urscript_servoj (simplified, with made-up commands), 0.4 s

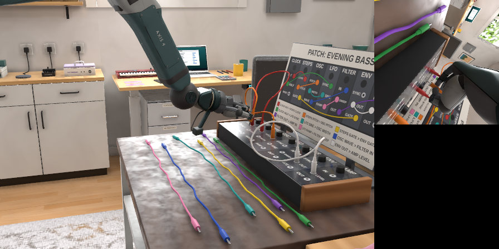R joints 8 68 84 -46 -83, 797 -139 910, 65 -70 -29, 71 70 -7, 0, tips 18 37 106, 18 56 108, 6 45 63. Torso joints 705. Camera -10 -821 1188, 61 75 -28, 77 -63 -1
servoj([0.1445, 1.1866, 1.4611, -0.8031, -1.4452])
rq_move(255)
set_thumb([0.018, 0.037, 0.106])
set_index([0.018, 0.056, 0.108])
set_middle([0.006, 0.045, 0.063])
set_torso([0.705])

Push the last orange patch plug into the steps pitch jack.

servoj([0.1409, 1.2409, 1.4460, -0.9178, -1.5096])
rq_move(254)
set_thumb([0.018, 0.045, 0.102])
set_index([0.020, 0.047, 0.103])
